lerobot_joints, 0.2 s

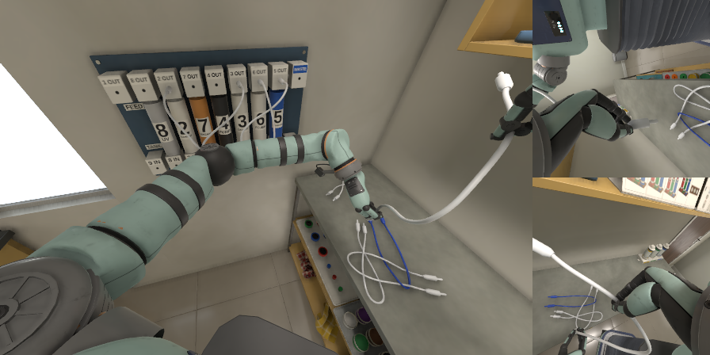R joints 147 61 -106 104 -114 141 -60, 378 -185 1394, 39 11 -91, -30 -92 -24, 0, tips 10 35 104, 15 38 104, 6 38 53. L joints 82 23 -67 69 -69 79 21, 441 -131 1135, 19 -73 -65, 98 19 7, 2, tips 12 -31 105, 17 -47 106, 4 -44 106. Torso joints 364. Base. Head 20 40. Camera 87 28 1502, 70 26 -66, 34 -94 -1
{"right_j1.pos": 147.1, "right_j2.pos": 61.1, "right_j3.pos": -105.7, "right_j4.pos": 103.6, "right_j5.pos": -113.6, "right_j6.pos": 141.3, "right_j7.pos": -60.5, "right_grip.pos": 0, "right_thumb_x.pos": 9.6, "right_thumb_y.pos": 34.5, "right_thumb_z.pos": 104.0, "right_index_x.pos": 15.0, "right_index_y.pos": 38.4, "right_index_z.pos": 103.9, "right_middle_x.pos": 5.5, "right_middle_y.pos": 38.2, "right_middle_z.pos": 52.5, "left_j1.pos": 82.3, "left_j2.pos": 22.7, "left_j3.pos": -67.4, "left_j4.pos": 69.4, "left_j5.pos": -69.2, "left_j6.pos": 79.0, "left_j7.pos": 20.6, "left_grip.pos": 2, "left_thumb_x.pos": 12.3, "left_thumb_y.pos": -30.9, "left_thumb_z.pos": 104.8, "left_index_x.pos": 17.4, "left_index_y.pos": -46.6, "left_index_z.pos": 105.6, "left_middle_x.pos": 3.6, "left_middle_y.pos": -44.1, "left_middle_z.pos": 105.8, "t1.pos": 363.5, "forward.pos": 0.0, "left.pos": 0.0, "turn_left.pos": 0.0, "pan.pos": 19.9, "tilt.pos": 40.1}

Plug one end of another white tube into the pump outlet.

{"right_j1.pos": 145.8, "right_j2.pos": 59.4, "right_j3.pos": -103.1, "right_j4.pos": 100.3, "right_j5.pos": -108.8, "right_j6.pos": 145.7, "right_j7.pos": -53.8, "right_grip.pos": 0, "right_thumb_x.pos": 16.0, "right_thumb_y.pos": 61.6, "right_thumb_z.pos": 91.4, "right_index_x.pos": 20.3, "right_index_y.pos": 14.2, "right_index_z.pos": 88.9, "right_middle_x.pos": 5.5, "right_middle_y.pos": 38.2, "right_middle_z.pos": 52.4, "left_j1.pos": 85.8, "left_j2.pos": 27.1, "left_j3.pos": -68.8, "left_j4.pos": 70.1, "left_j5.pos": -68.8, "left_j6.pos": 88.3, "left_j7.pos": 17.1, "left_grip.pos": 0, "left_thumb_x.pos": 13.7, "left_thumb_y.pos": -39.7, "left_thumb_z.pos": 102.2, "left_index_x.pos": 17.1, "left_index_y.pos": -41.8, "left_index_z.pos": 104.0, "left_middle_x.pos": 4.0, "left_middle_y.pos": -40.2, "left_middle_z.pos": 104.3, "t1.pos": 363.6, "forward.pos": 0.0, "left.pos": 0.0, "turn_left.pos": 0.0, "pan.pos": 19.9, "tilt.pos": 40.1}
